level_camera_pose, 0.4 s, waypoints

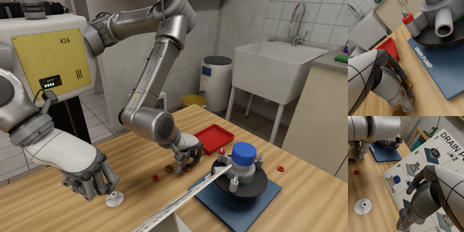R -163 345 269, 0 100 0, 97 0 -26, 22, tips 15 24 122, 17 77 123, 7 47 80, -11 44 71. L 48 474 451, 0 100 0, -75 0 -66, 13, tips 16 -30 122, 18 -70 123, 7 -48 68, -11 -47 60. Base. Camera 477, 0 53 85, 100 0 0
R459586317500600500597500474022t500500500i500500500m500500500r500500500 L512618363500600500425500434013t500500500i500500500m500500500r500500500 B500500500

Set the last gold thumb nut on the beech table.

Rt501500500r500500499 L512619363500600500425500434023t499507500i499490501m500501506r500501505
